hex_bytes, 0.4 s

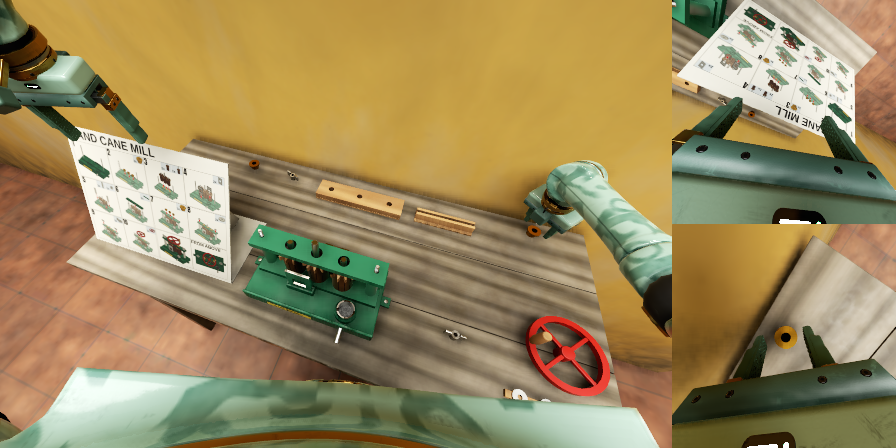R 545 581 396, 30 94 13, 43 -2 -90, 52. L -398 282 384, 0 99 15, -100 -1 6, 110. Base. Camera 622, 0 82 57, 100 0 0

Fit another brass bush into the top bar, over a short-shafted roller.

7D28048C980E80B82495D800800800800800800000800800800
